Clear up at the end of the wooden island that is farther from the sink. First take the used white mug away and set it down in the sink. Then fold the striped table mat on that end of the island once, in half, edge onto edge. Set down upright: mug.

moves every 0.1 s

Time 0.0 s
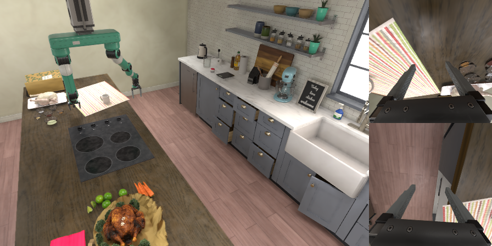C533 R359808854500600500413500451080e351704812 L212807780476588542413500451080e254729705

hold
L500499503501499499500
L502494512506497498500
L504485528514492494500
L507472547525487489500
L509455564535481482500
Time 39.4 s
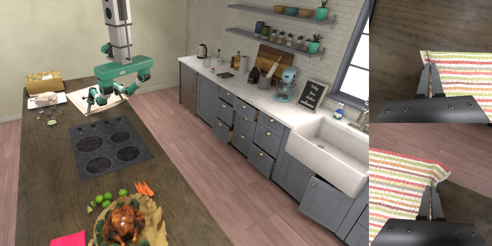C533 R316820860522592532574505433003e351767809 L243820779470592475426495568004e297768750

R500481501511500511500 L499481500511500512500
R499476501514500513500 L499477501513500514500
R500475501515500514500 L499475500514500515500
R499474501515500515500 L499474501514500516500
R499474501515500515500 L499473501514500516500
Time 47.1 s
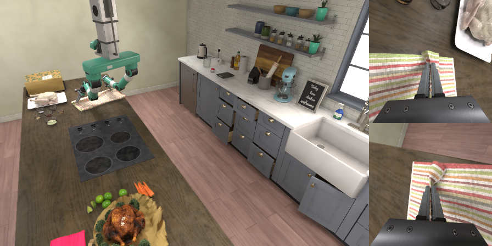C533 R266812911496582557566545440003e317768842 L195812829443582499434455560003e265769782

R485510514497500497500 L486510514498500496500
R488509512497500498500 L488509512498500497500
R492506507 L492505508
hold
hold
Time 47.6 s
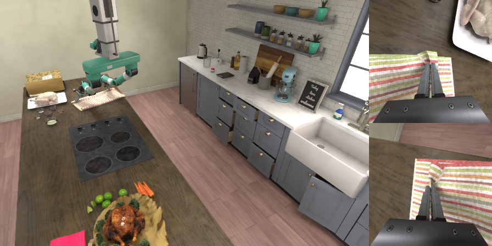C533 R261815916498584554567541438003e311758848 L190815834446584497433459561003e259760788

hold
hold
R500500501500500499540 L500501500500500500540
R500500501500500499540 L500501500500500500540
R500500500500500499540 L500501500500500500540
R500500500500500500535 L500500500499500500540
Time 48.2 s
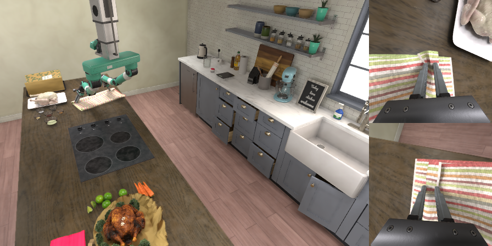C533 R261816916499584554567541438022e310758848 L190816834446584497433459561014e259760788

L500500500499500500528
R500500500
hold
hold
R500499500 L500498500
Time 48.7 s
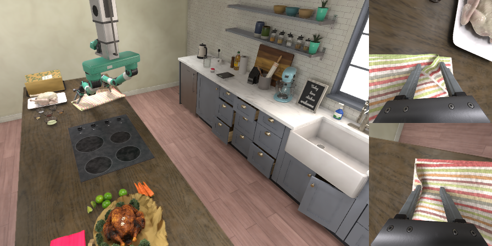C533 R261816916499584554567541438050e310758848 L190816834446584496433459562050e259759788

R499491501 L499490501501500500500
R498481502501500501500 L498480502
R497471503 L497470502502500501500
R498465503502500502500 L499464501502500502500
R503462498503500502500 L509470491503500504500
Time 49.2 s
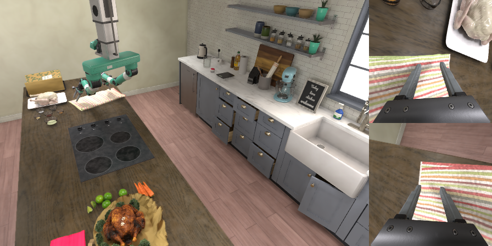C533 R260807917498583555567543439050e310758848 L189806834445583498433457561050e259760788

R511461490503500503500 L522480479504500505500
R521463480503500503500 L534492466505500505500
R528463474504500504500 L539498460505500505500
R530465472504500504500 L541501458505500505500
R529468472504500503500 L542502457504499506465
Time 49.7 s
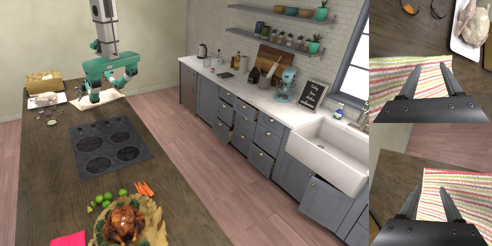C533 R269789909492580560564550442050e317768842 L203801822439579505437448558050e271777774

R523475478503500502500 L543503457504499506500
R517482484 L541504458504499505500
R510490491 L535508465503500504500
R504496496500501500500 L527513472
L518520481500500500500
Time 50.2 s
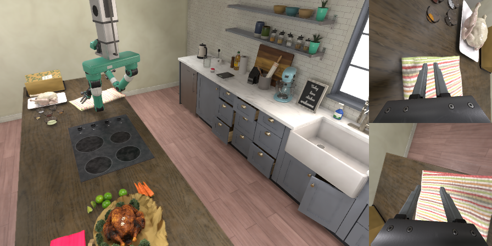C533 R276782902490578562563553443050e319772839 L220803805433574509441440554015e286788755

L512524488498499498500
L508527492498499497500
L507528494497500497500
L506526495497500497500
L505522495497500497500
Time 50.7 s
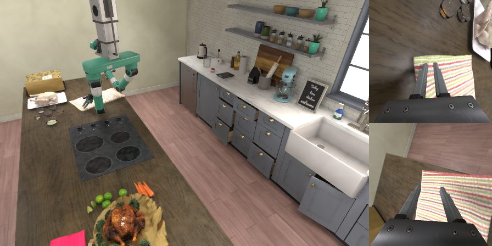C533 R276782902491578562563553443050e319771839 L224815801435576506439444556015e290790749

L503514497
L502507498
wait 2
R501500500
hold
R502500500
hold
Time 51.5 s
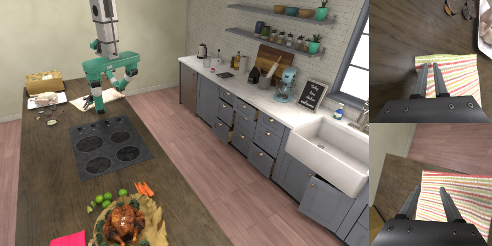C533 R276782902491578562563553443050e319772839 L224818800436577505438445556014e290790748

hold
hold
L499492501501500501500
L497480503503500502500
L493462509505500504500
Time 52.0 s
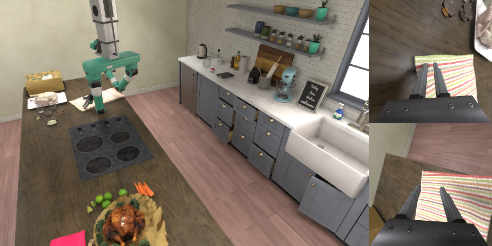C533 R276782902491578562563553443050e319772839 L224814801435576507439443555015e290790748

L489450514505500506535
L486446520505500506500
L485448522505500506500
L487458519504500505500
L490469514503500504500
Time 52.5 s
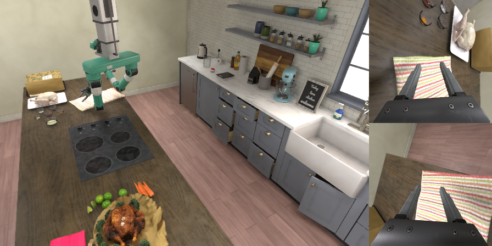C533 R276782902491578562563553443050e319772839 L218792809429569512444434551050e284787760

L495483508502500502500
hold
hold
hold
hold
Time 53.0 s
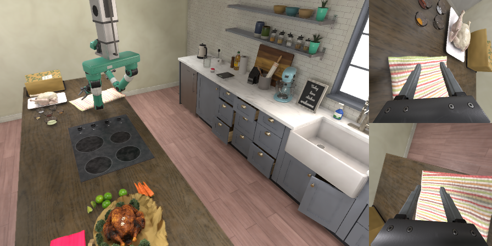C533 R276782902491578562563553443050e319772839 L217789810428568513445433550050e283785763

hold
hold
hold
hold
hold
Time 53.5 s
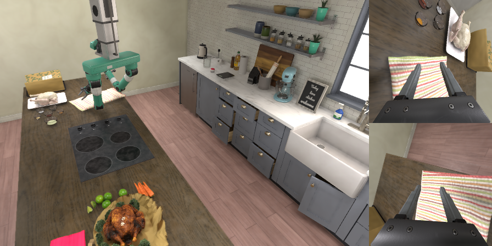C533 R276782902491578562563553443050e319772839 L217789810428568513445433550050e283785763

done
